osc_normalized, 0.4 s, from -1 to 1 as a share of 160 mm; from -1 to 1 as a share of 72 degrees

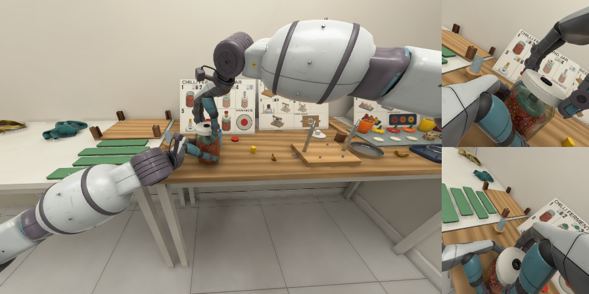R 740 197 157, -2 0 -100, 64 77 -1, 82, tips 21 6 153, 30 108 154, 6 108 154. L 738 201 46, 61 -64 -47, -72 -69 0, 89, tips 21 -2 155, 30 -111 155, 6 -112 155. Camera 267 22 381, 82 21 -53, 25 -97 0

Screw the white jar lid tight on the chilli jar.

[0.012, 0.010, -0.004, 0.002, 0.006, -0.516, -0.13, -0.001, 0.006, 0.000, 0.004, -0.008, -0.001, 0.000, -0.008, 0.001, 0.001, 0.002, -0.005, 0.001, -0.002, 0.000, -0.25, 0.005, 0.007, -0.003, 0.000, 0.000, 0.000, 0.000, 0.000, 0.000]
